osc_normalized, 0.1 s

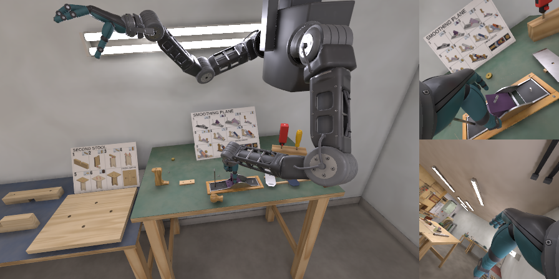R 720 126 699, 75 35 -57, 52 24 82, 96, tips 15 -12 123, 21 106 124, 4 106 125, -13 107 122. L 250 54 69, -5 2 -100, 1 100 2, 51, tips 15 -2 124, 15 -93 125, 6 -43 74, -10 -40 66. Base. Camera 415 791 680, -7 -88 -47, -99 11 -5

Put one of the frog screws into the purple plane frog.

[0.000, 0.000, 0.000, 0.000, 0.000, 0.000, -1.00, 0.000, 0.000, 0.000, 0.000, 0.000, 0.000, 0.000, 0.000, 0.000, 0.000, 0.000, 0.000, -0.002, -0.002, 0.105, 0.004, 0.004, 0.000, 0.22, 0.003, -0.030, -0.041, 0.003, 0.035, -0.051, 0.000, 0.000, 0.000, 0.000, 0.000, 0.000, 0.000, 0.000, 0.000]
